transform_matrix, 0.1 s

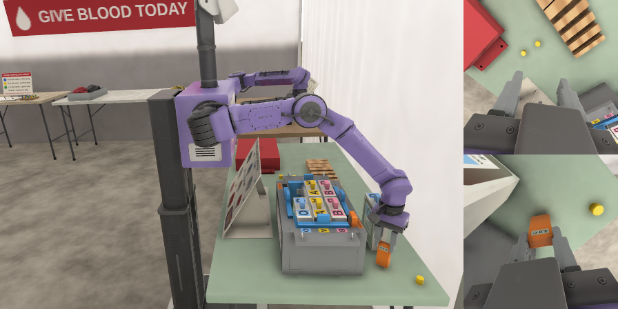R 608 -274 85, 0 0 -100, 75 -66 0, 35. L 421 379 316, 0 0 -100, 64 -77 0, 54. Base. Camera 215 -1118 724, -8 93 -36, 100 7 -5
right matrix: 0.661 0.750 -0.004 0.608 0.750 -0.661 -0.002 -0.274 -0.004 -0.001 -1.000 0.085; gripper: 0.035
left matrix: 0.768 0.641 0.002 0.421 0.641 -0.768 0.002 0.379 0.004 0.000 -1.000 0.316; gripper: 0.054
base: 0.000 0.000 0.000

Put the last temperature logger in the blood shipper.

right matrix: 0.661 0.750 -0.004 0.608 0.750 -0.661 -0.002 -0.274 -0.004 -0.002 -1.000 0.124; gripper: 0.025
left matrix: 0.768 0.641 0.003 0.420 0.641 -0.768 0.002 0.379 0.004 0.000 -1.000 0.316
